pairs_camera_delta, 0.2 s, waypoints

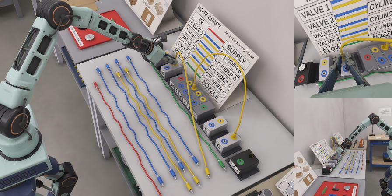R 118 -174 1509, 64 20 75, 46 68 -57, 12. Base. Camera 1121, 0 -65 -76

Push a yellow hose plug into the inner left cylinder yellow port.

position x=-1 y=+4 z=+5 rotation rx=-0.5 ry=-0.5 rz=+0.3 grip=-6 | base forward=+0 left=+0 turn_left=+0.0
